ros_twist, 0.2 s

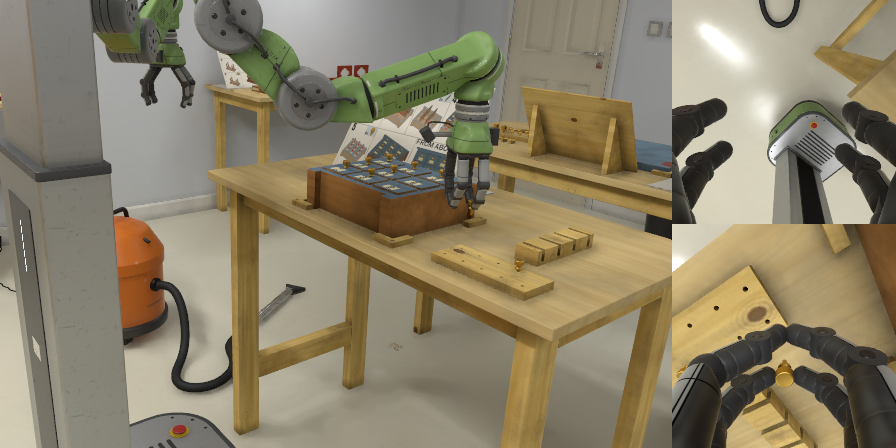R 493 -389 104, 0 0 -100, 50 87 0, 0, tips 18 -4 147, 18 9 147, -18 14 146, -18 -14 146. L 326 512 175, 0 0 -100, 64 -77 0, 83, tips 18 49 146, 18 -50 146, -18 -49 147, -18 50 147. Base. Camera -399 -1126 435, 59 74 -32, 79 -62 4

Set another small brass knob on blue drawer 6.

right_twist: {linear: {x: 0.057, y: 0.221, z: 0.055}, angular: {x: -0.01, y: -0.01, z: 0.67}}
right_gripper: {position: 0.000}
right_thumb: {thumb_x: 0.000, thumb_y: 0.000, thumb_z: 0.000}
right_index: {index_x: 0.000, index_y: 0.000, index_z: 0.000}
right_middle: {middle_x: 0.000, middle_y: 0.000, middle_z: 0.000}
right_ring: {ring_x: 0.000, ring_y: 0.000, ring_z: 0.000}
left_twist: {linear: {x: 0.001, y: 0.002, z: -0.001}, angular: {x: 0.00, y: 0.00, z: 0.00}}
left_gripper: {position: 0.084}
left_thumb: {thumb_x: 0.000, thumb_y: 0.000, thumb_z: 0.000}
left_index: {index_x: 0.000, index_y: 0.000, index_z: 0.000}
left_middle: {middle_x: 0.000, middle_y: 0.000, middle_z: 0.000}
left_ring: {ring_x: 0.000, ring_y: 0.000, ring_z: 0.000}
cmd_vel: {linear: {x: 0.000, y: 0.000}, angular: {z: 0.00}}
